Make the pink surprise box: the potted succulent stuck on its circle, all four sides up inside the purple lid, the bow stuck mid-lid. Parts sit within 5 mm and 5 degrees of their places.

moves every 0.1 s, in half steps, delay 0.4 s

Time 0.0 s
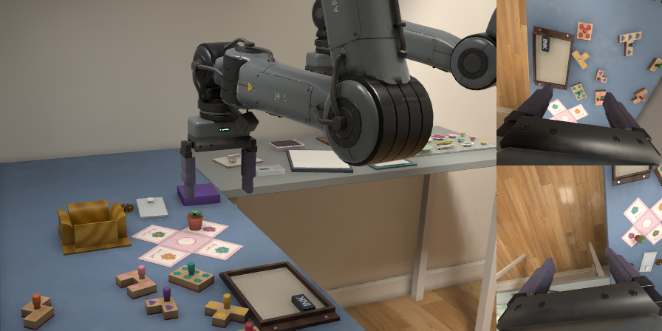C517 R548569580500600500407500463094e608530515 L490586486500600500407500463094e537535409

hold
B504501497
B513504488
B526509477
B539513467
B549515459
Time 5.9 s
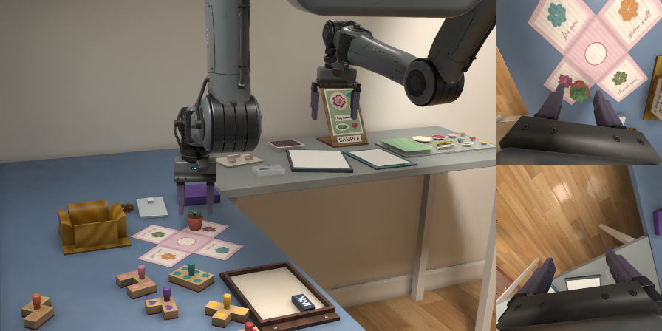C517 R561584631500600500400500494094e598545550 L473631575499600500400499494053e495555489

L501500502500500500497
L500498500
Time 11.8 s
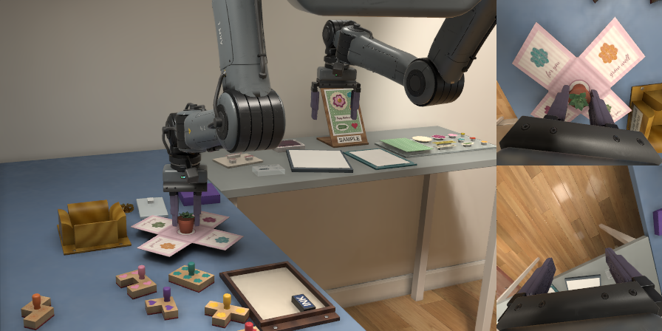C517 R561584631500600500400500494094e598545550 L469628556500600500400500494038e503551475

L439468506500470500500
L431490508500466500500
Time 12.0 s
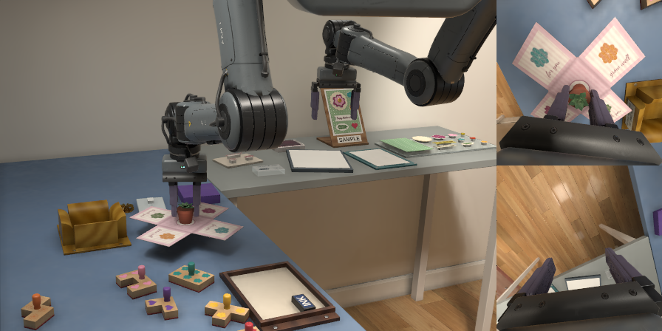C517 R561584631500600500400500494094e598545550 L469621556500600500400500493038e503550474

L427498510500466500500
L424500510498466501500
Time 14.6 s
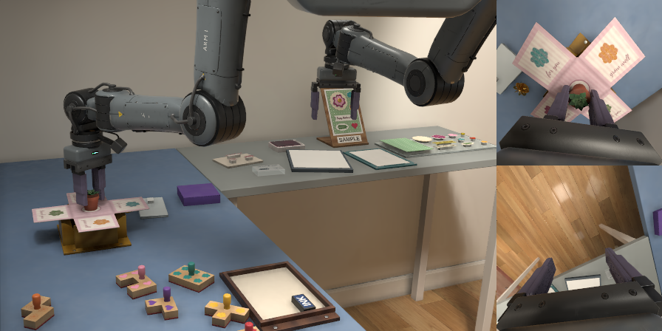C517 R561584631500600500400500494094e598545550 L415619563500600500440500420038e487556508

hold
hold
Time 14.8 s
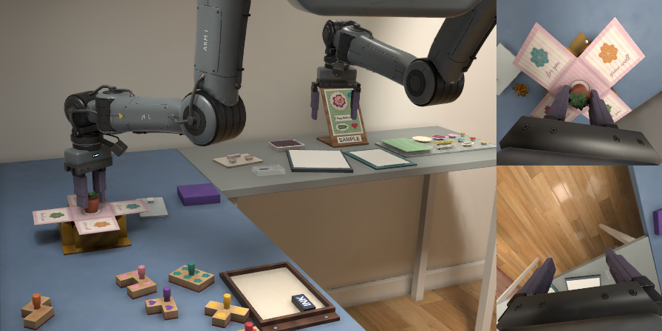C517 R561584631500600500400500494094e598545550 L415620563500600500440500420038e487556508

L500502500
L500516500
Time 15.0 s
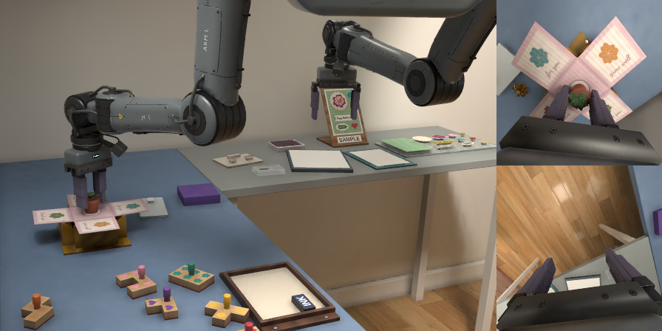C517 R561584631500600500400500494094e598545550 L415620563500600500440500420046e487556508

L500530500
L500536500
L500536500
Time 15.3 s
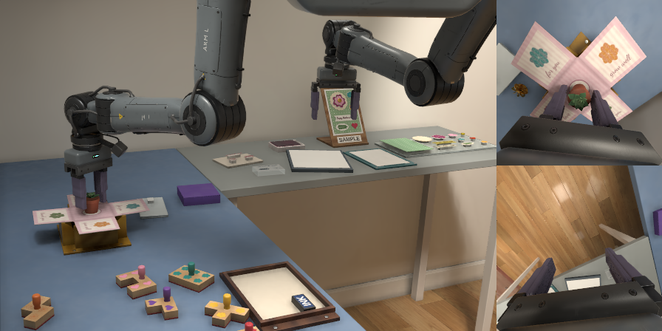C517 R561584631500600500400500494094e598545550 L415621563500600500440500420046e487556508

L500538500
L501542497
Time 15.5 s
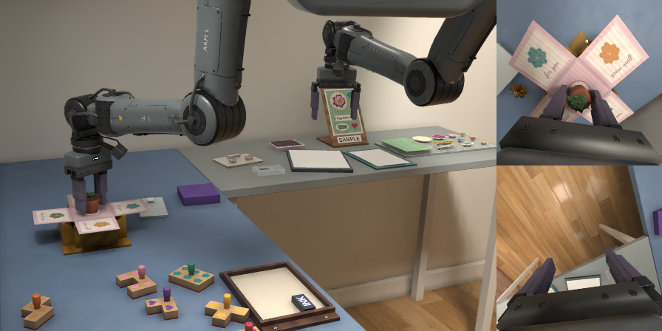C517 R561584631500600500400500494094e598545550 L415623563500600500440500420046e487556509

L502544496
L502546499
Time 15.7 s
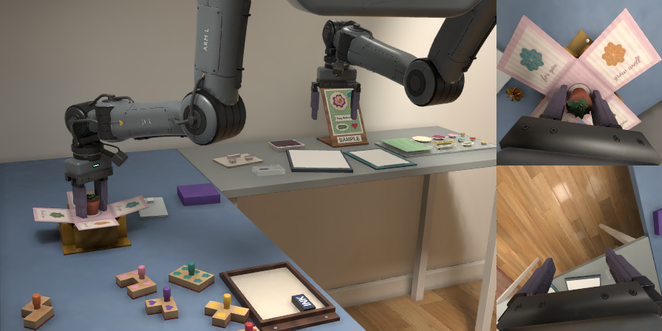C517 R561584631500600500400500494094e598545550 L415627563500600500440500420046e486556510

L502534499
L500520500
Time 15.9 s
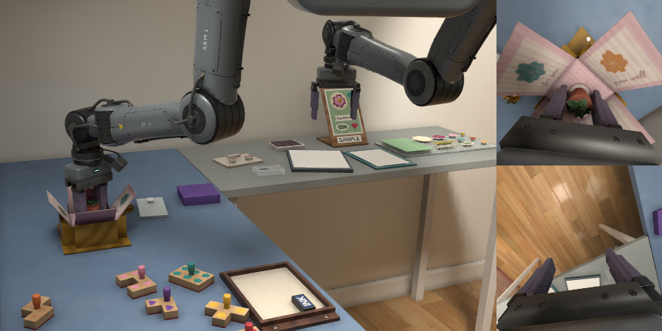C517 R561584631500600500400500494094e598545550 L415630563500600500440500420046e486556511

L500510500
L500504500
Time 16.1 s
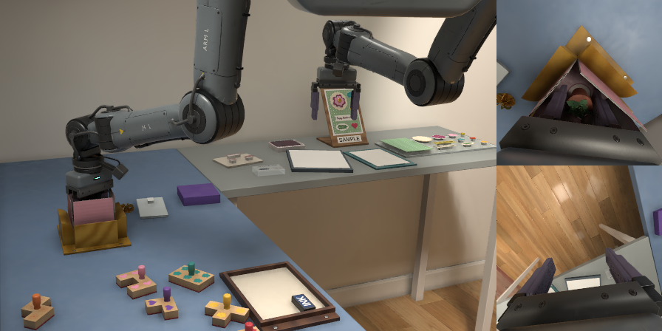C517 R561584631500600500400500494094e598545550 L415635563500600500440500420046e486556512

hold
hold
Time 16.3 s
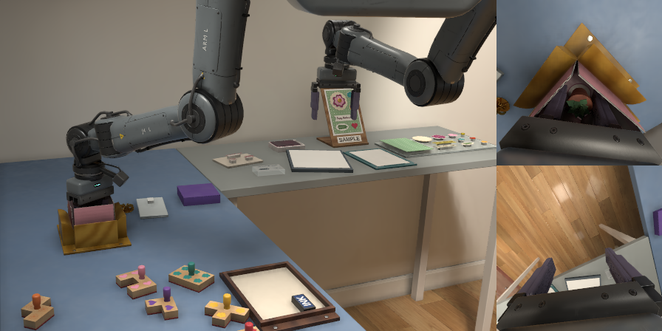C517 R561584631500600500400500494094e598545550 L415638563500600500440500420046e485556513

L500482500
L500458500
L500438500
L500426500
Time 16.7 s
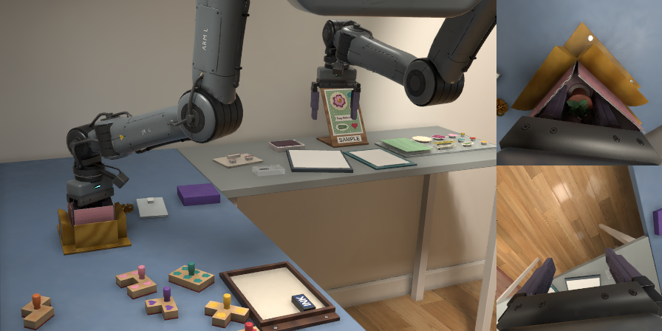C517 R561584631500600500400500494094e598545550 L415638563500600500440500420046e485556513

L500426500
L500436500
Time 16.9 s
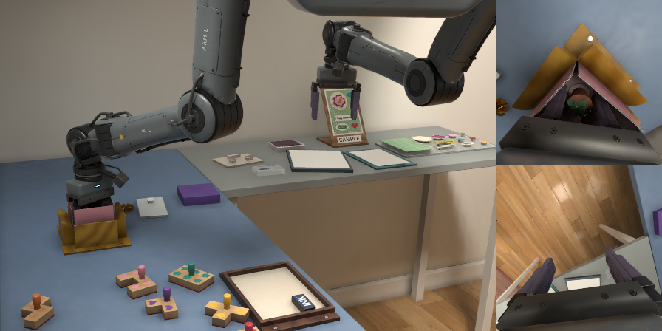C517 R561584631500600500400500494094e598545550 L415637563500600500440500420046e485556512

L500452500
L500468500
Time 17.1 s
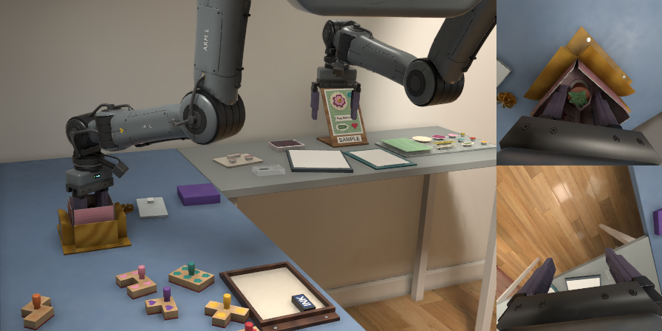C517 R561584631500600500400500494094e598545550 L415630563500600500440500420046e486556511

L500484500
hold
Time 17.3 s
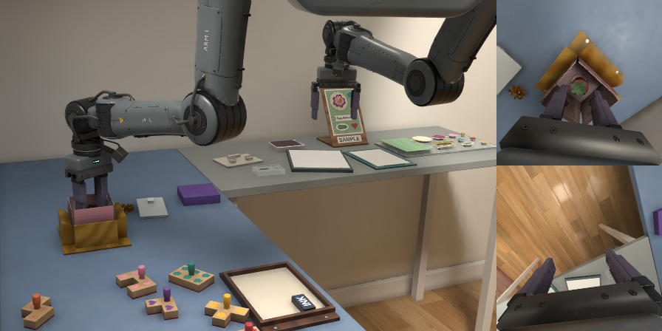C517 R561584631500600500400500494094e598545550 L415622563499600501440500420046e487556508

hold
hold
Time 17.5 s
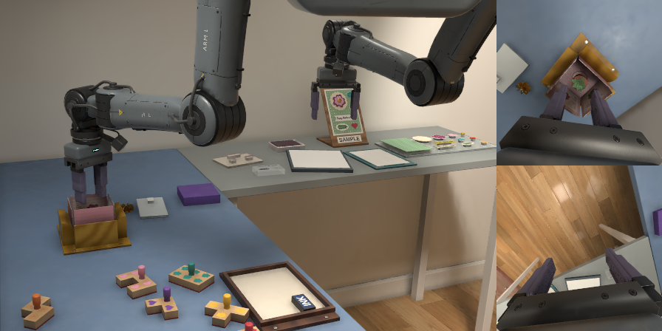C517 R561584631500600500400500494094e598545550 L415617563499600501440500420046e486556507

hold
L503500512500492500510
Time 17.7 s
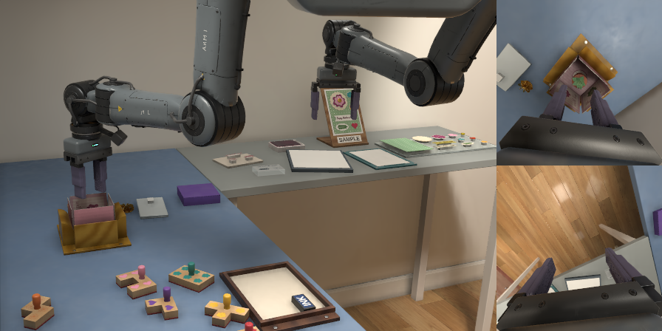C517 R561584631500600500400500494094e598545550 L415614563500600501440500420046e486556507

L507502528500482500500
L512502544500472500500
L515502549500468500500
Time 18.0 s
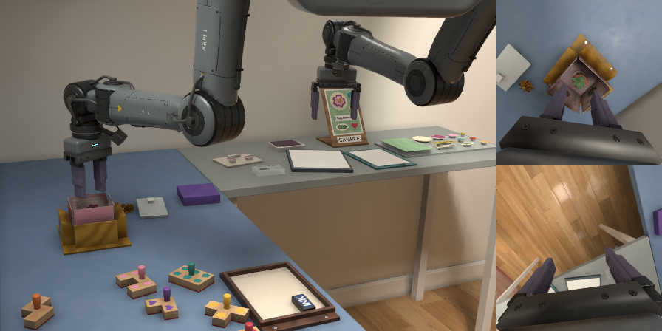C517 R561584631500600500400500494094e598545550 L415614563500600500440500420046e486556507

L515504554500466500500
L515504554500466500500
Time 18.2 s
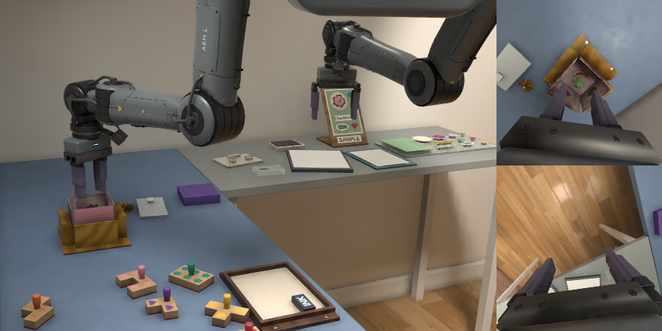C517 R561584631500600500400500494094e598545550 L415614564500600500442500419046e486556507

L516504555500466500500
L514504555500466500500
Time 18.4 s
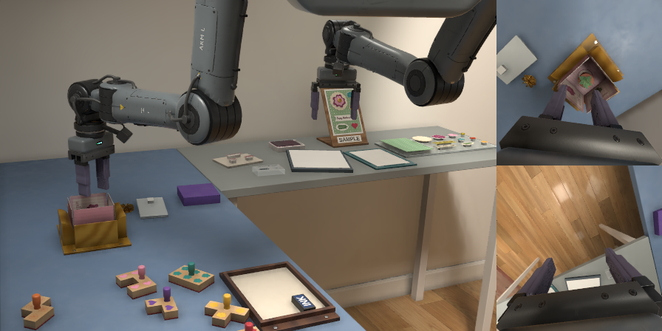C517 R561584631500600500400500494094e598545550 L417614569500600500450500413054e484556509

L514502555500466500500
L515502554500466500500
